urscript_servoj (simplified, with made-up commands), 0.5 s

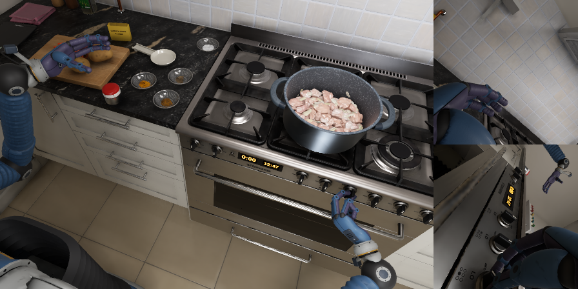R joints 4 48 35 82 -44 65 24, 652 -811 838, 100 1 0, -1 97 25, 12, tips 16 26 145, 24 55 143, 7 51 141, -9 36 58. L joints 51 16 -18 135 32 -69 110, 634 1 1172, 25 -97 6, -97 -25 1, 116, tips 15 27 139, 23 -111 142, 6 -111 142, -11 -111 137. Torso joints 232. Camera 80 -557 1690, 58 20 -79, 35 -94 2
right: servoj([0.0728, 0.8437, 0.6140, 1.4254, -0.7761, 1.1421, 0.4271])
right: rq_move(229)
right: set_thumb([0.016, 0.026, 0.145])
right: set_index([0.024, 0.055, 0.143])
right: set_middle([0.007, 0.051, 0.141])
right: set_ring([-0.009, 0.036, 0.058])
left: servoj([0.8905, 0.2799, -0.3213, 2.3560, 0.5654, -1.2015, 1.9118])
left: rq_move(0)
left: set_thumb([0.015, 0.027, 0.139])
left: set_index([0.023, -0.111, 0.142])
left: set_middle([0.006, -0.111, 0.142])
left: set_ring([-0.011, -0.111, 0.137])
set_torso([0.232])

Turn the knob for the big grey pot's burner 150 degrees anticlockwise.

right: servoj([-0.0230, 0.7856, 0.7210, 1.4981, -0.6886, 1.1258, 0.5444])
right: rq_move(206)
right: set_thumb([0.016, 0.020, 0.145])
right: set_index([0.024, 0.061, 0.143])
right: set_middle([0.007, 0.059, 0.141])
right: set_ring([-0.009, 0.034, 0.062])
